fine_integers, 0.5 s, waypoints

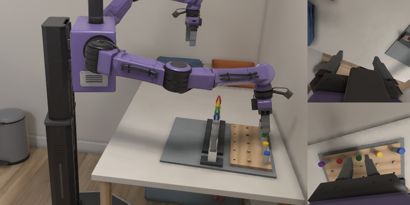R 698 -319 903, 20 -6 -98, -31 -95 0, 36. L 501 241 1102, 0 0 -100, 0 -100 0, 94. Base. Camera 115 -1522 1506, 11 92 -38, 99 -11 4
69783,-31857,90251,30575,-4887,3172,3615,50109,24113,110232,-31412,-5,-14,9400,0,0,0

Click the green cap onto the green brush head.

69849,-31640,86338,30570,-4903,3184,3615,50138,24143,110205,-31412,-5,-5,9400,10,1,2
